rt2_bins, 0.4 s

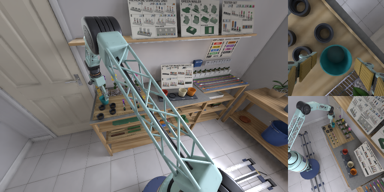R 893 416 98, 0 1 -100, 79 61 0, 105. Camera 63 190 744, 74 -18 -65, -24 -97 0

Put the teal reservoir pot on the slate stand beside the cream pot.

0 128 127 127 128 128 128 102
